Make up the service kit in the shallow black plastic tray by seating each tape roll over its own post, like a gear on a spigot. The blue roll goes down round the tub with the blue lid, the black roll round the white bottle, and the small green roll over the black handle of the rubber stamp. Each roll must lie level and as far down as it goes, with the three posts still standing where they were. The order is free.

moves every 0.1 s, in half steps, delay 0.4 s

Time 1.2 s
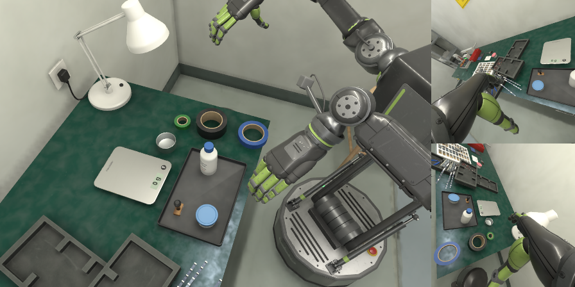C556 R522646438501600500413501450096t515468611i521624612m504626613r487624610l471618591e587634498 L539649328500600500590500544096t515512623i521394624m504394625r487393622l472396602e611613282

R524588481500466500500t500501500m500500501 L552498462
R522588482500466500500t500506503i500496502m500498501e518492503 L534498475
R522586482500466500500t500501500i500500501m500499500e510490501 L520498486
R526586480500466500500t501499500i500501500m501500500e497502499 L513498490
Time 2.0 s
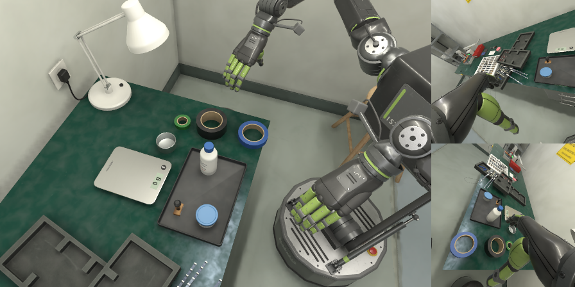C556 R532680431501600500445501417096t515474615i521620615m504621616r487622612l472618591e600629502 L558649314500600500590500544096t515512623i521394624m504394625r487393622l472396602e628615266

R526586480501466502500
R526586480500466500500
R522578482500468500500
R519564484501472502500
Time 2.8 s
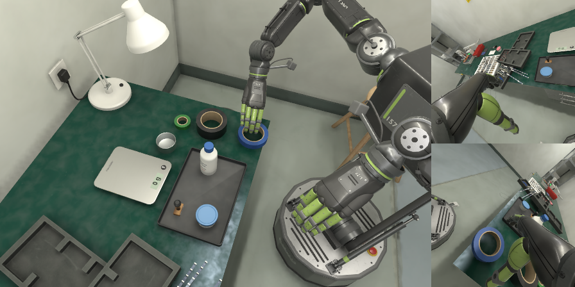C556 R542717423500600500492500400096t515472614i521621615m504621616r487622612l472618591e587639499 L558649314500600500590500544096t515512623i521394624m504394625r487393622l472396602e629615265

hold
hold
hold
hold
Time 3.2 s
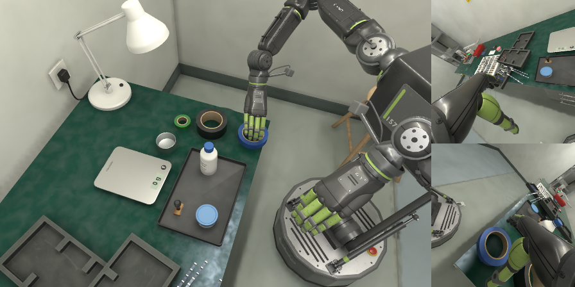C556 R543722421500600500498500400096t515472614i521621615m504621616r487622612l472618591e585641498 L558649314500600500590500544096t515512623i521394624m504394625r487393622l472396602e629615265

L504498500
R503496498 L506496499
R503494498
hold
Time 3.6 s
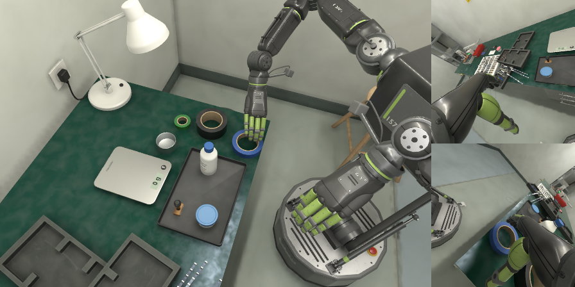C556 R543722421500600500498500400096t515472614i521621615m504621616r487622612l472618591e584641498 L558649314500600500590500544096t515512623i521394624m504394625r487393622l472396602e629615265

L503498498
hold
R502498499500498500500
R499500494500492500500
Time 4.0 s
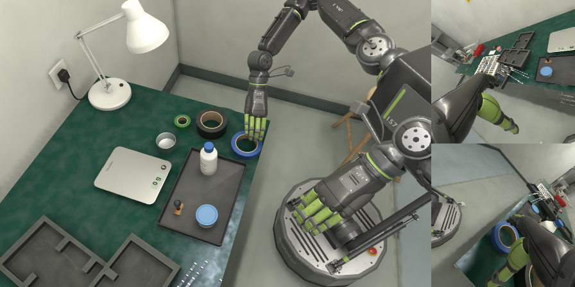C556 R544721421500600500498500400096t515472614i521621615m504621616r487622612l472618591e585641498 L558648314500600500590500544096t515512623i521394624m504394625r487393622l472396602e629615265

R494502485500486500500
R489504477500480500500
R485506474501474502500
R486508471501470502500
R486506471500470500500
R486506471500472500500
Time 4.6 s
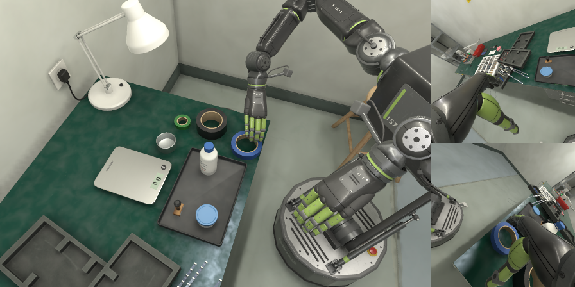C556 R542722419501600500508500400096t515472614i521621615m504621616r487622612l472618591e581645496 L559648314500600500590500544096t515512623i521394624m504394625r487393622l472396602e629615265

R486506471500472500500
R486506471500470500500
R487512473500472500500
R492530482501482502500
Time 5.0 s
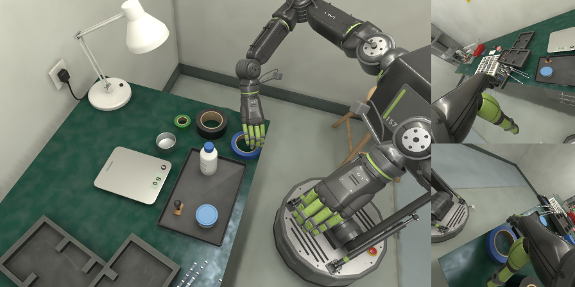C556 R538724413500600500530500405096t515472614i521621615m504621616r487622612l472618591e573653490 L558648313500600500590500544096t515512623i521394624m504394625r487393622l472396602e629615265

R497544490501492502500t500504503i500494504m500495504r500495504l500498503
R501540497t500506503
R502528499500498500500i500494504m500494504r500495504l500497503
R502514499i500495503m500494503r500494504l500496503
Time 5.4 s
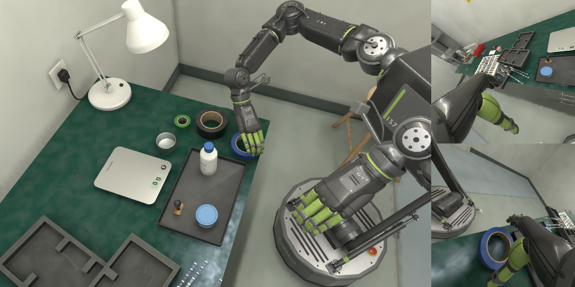C556 R535728407500600500547500412096t515472614i521621615m504621616r487622612l472618591e566660483 L558648313500600500590500544096t515512623i521394624m504394625r487393622l472396602e629615265

Ri500495503m500494503r500494504l500496503
Rt500501501i500495503m500495503r500493503l500496504
Rt500502502i500495503m500495503r500493503l500494505
Rt500503502i500501500m500495503r500494502
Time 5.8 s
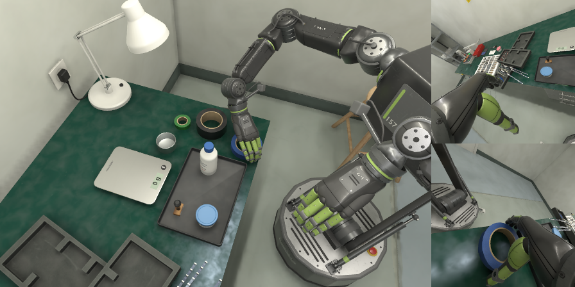C556 R535735407500600500549500413096t515478617i521615619m504616620r487617616l472615594e564663481 L558648314500600500590500544096t515512623i521394624m504394625r487393622l472396602e629615265

Rt500504502i500501499m500495502
Rt500506503m500495501r500497501l501494504
Rt500505503m500495500r500494500
Rm500500501
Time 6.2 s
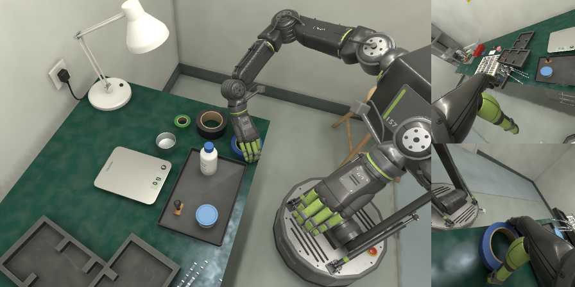C556 R535735407500600500549500413096t515480619i521611622m504608624r488607621l472608600e565663482 L559648313500600500590500544096t515512623i521394624m504394625r487393622l472396602e629615265

Rt500513503i500493503m500497501r500499500
Rt501527504i500486504m500493501r500502500
Rt501537504i500482505m500488501
Rt500532503i500482504m500487501r500497501
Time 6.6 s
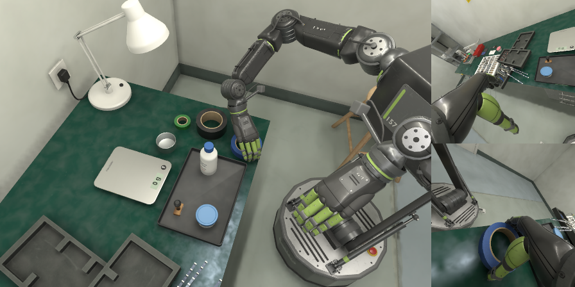C556 R535735407500600500549500413096t515482621i521612621m504606625r488603621l472603603e565663482 L558648314500600500590500544096t515512623i521394624m504394625r487393622l472396602e629615265

Rt499528502m500485501r501493502
hold
Rm500484501r501493502
R503496498500502500500
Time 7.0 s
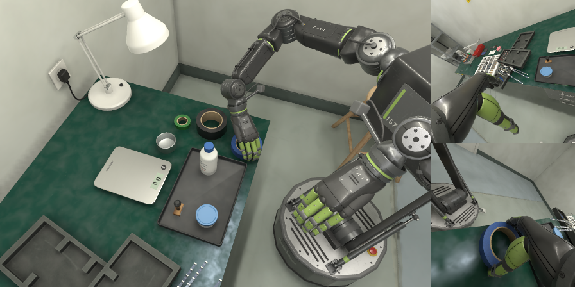C556 R535735407500600500549500413096t516490623i521610621m504608625r487604621l472602604e565663482 L558648314500600500590500544096t515512623i521394624m504394625r487393622l472396602e629615265

R503480498500508500500
R503456498498514501500
R502428499498522501500t497527502i499480506
R502408499500530500500
R503400498500534500500
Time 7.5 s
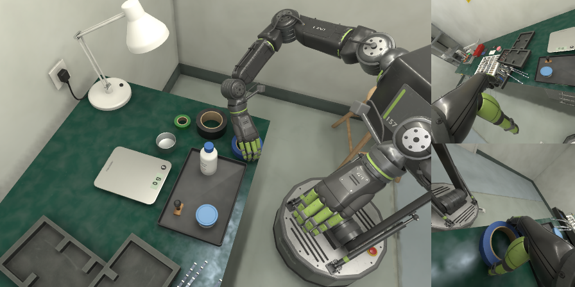C556 R535733407500600500545500411096t517491623i521611620m504609625r487605622l472602604e565662482 L558648313500600500590500544096t515512623i521394624m504394625r487393622l472396602e629615265

R502398496500534500500t495526502i500479506
R499404491500534500500
R493414483500534500500
R486430471499534498500
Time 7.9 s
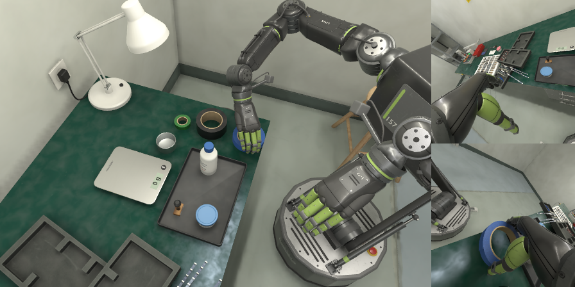C556 R535714407500600500524500403096t517490623i521612621m504609625r487605622l472602604e570654488 L558648314500600500590500544096t515512623i521394624m504394625r487393622l472396602e629615265

R480444458497536499500
R474458444498536501500e465506472
R467470436500534500500e453512460
R463476429500534500500e446516448
